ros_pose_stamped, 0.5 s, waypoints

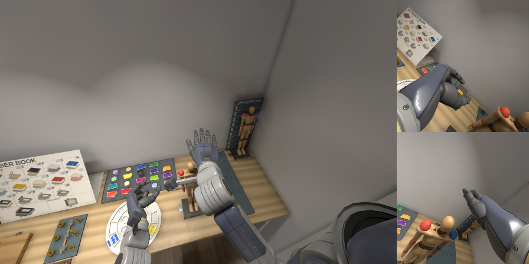R 451 -97 1170, 46 -7 -88, 87 -13 47, 30, tips 55 104 74, 27 144 97, 4 154 102, -17 145 97, -39 121 88. L 419 87 1103, 73 -59 -34, -63 -78 0, 19, tips 15 -23 124, 15 -71 126, 7 -44 74, -10 -40 66, -22 -39 60. Base. Camera 113 -17 1633, 71 -16 -69, -21 -98 0
right_pose: {position: {x: 0.4506, y: -0.0974, z: 1.1701}, orientation: {x: 0.735, y: 0.634, z: 0.158, w: 0.182}}
right_gripper: {position: 0.0296}
right_thumb: {thumb_x: 0.0552, thumb_y: 0.1040, thumb_z: 0.0742}
right_index: {index_x: 0.0266, index_y: 0.1436, index_z: 0.0967}
right_middle: {middle_x: 0.0043, middle_y: 0.1535, middle_z: 0.1021}
right_ring: {ring_x: -0.0174, ring_y: 0.1445, ring_z: 0.0970}
right_little: {little_x: -0.0393, little_y: 0.1206, little_z: 0.0883}
left_pose: {position: {x: 0.4187, y: 0.0874, z: 1.1027}, orientation: {x: 0.770, y: -0.273, z: 0.544, w: 0.191}}
left_gripper: {position: 0.0193}
left_thumb: {thumb_x: 0.0154, thumb_y: -0.0231, thumb_z: 0.1244}
left_index: {index_x: 0.0153, index_y: -0.0711, index_z: 0.1258}
left_middle: {middle_x: 0.0066, middle_y: -0.0437, middle_z: 0.0741}
left_ring: {ring_x: -0.0097, ring_y: -0.0402, ring_z: 0.0657}
left_little: {little_x: -0.0215, little_y: -0.0392, little_z: 0.0598}
base: {forward: 0.0000, left: 0.0000, turn_left: 0.000}

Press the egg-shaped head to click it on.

right_pose: {position: {x: 0.4330, y: -0.1666, z: 1.1866}, orientation: {x: 0.735, y: 0.634, z: 0.158, w: 0.183}}
right_gripper: {position: 0.0297}
right_index: {index_x: 0.0267, index_y: 0.1428, index_z: 0.0974}
right_middle: {middle_x: 0.0043, middle_y: 0.1538, middle_z: 0.1016}
right_little: {little_x: -0.0394, little_y: 0.1223, little_z: 0.0856}
left_pose: {position: {x: 0.4184, y: 0.0868, z: 1.1026}, orientation: {x: 0.771, y: -0.274, z: 0.543, w: 0.190}}
left_gripper: {position: 0.0191}
left_thumb: {thumb_x: 0.0155, thumb_y: -0.0230, thumb_z: 0.1244}
left_index: {index_x: 0.0152, index_y: -0.0708, index_z: 0.1257}
left_middle: {middle_x: 0.0057, middle_y: -0.0440, middle_z: 0.0742}
left_ring: {ring_x: -0.0098, ring_y: -0.0400, ring_z: 0.0654}
left_little: {little_x: -0.0213, little_y: -0.0392, little_z: 0.0599}
base: {forward: 0.0001, left: 0.0001, turn_left: 0.000}
